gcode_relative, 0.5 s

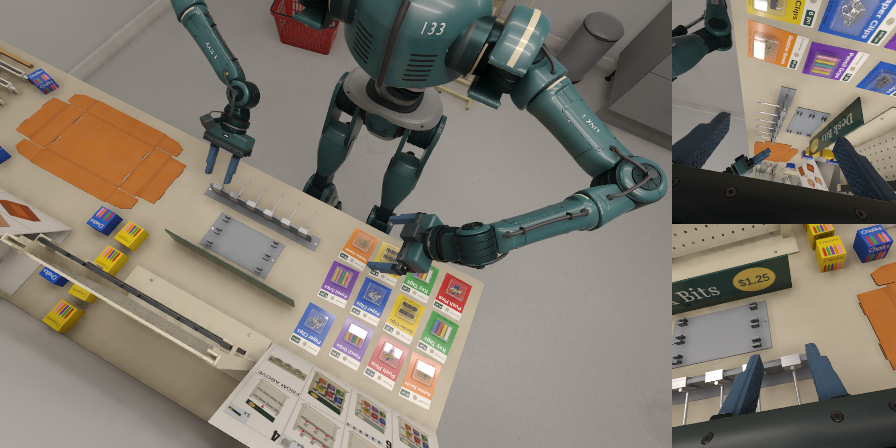R 429 -284 98, 72 -1 -69, 0 -100 1, 45. L 428 166 189, 1 -63 -77, 100 1 0, 110. Base. Camera 739 137 878, -39 -11 -91, -46 88 9

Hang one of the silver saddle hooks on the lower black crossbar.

T1 G91 G1 X-16.8 Y-0.9 Z-24.7
